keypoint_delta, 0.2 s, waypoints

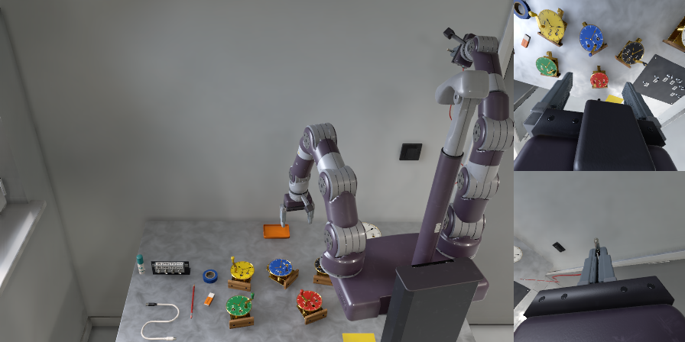R 663 684 1606, 4 46 89, 41 -82 40, 7. L 161 1309 1478, 0 100 0, 98 0 20, 94. Base. Camera 1645, 1 59 81, 100 -1 0

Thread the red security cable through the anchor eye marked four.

R512533517511516488503527487 L500500500 B500500500
